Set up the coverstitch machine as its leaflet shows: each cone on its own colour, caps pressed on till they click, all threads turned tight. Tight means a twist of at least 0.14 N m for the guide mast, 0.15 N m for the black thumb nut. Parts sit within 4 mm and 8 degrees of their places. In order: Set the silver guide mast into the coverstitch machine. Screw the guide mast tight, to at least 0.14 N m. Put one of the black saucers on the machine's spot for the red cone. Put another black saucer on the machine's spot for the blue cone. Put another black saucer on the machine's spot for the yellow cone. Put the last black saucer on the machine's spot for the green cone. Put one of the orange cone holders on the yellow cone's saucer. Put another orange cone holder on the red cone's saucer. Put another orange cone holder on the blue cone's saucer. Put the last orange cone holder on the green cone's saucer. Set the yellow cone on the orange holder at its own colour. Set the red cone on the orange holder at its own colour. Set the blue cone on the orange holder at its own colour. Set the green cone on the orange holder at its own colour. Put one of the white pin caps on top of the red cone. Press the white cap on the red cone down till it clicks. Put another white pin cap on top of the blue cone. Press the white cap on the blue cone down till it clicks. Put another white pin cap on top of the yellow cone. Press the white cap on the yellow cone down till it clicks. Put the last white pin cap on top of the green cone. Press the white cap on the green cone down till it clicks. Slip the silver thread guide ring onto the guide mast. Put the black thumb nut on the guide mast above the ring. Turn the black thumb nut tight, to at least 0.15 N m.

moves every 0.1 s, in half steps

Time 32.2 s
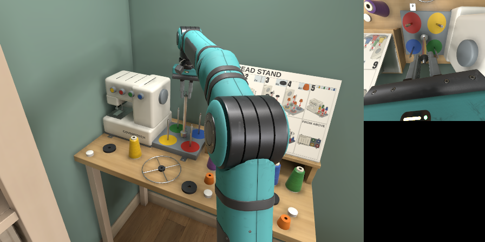C530 R509598467500600500404500527019

R502498496500634500500
R500498497500594500500
R502498499499550498500
hold
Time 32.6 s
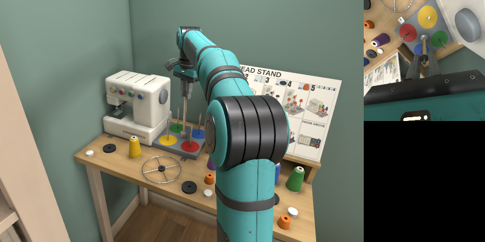C530 R509598467500600500430500571019

hold
hold
R500498497500500500510
R500498497500500500509
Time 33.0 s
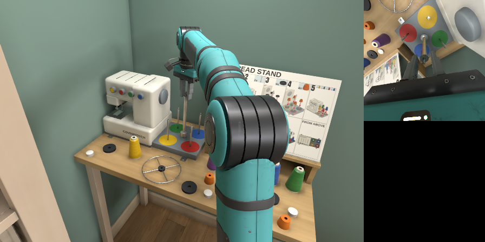C530 R508599467500600500430500571029

hold
hold
R502496496500492500500
R502496496500454500500
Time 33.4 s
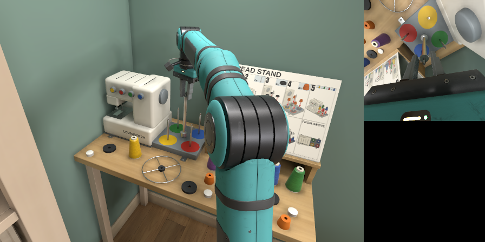C530 R508599467500600500428500570028

R502496496500408500500
R502496499500376500500
R502496499500362500500
R502496499501360502500
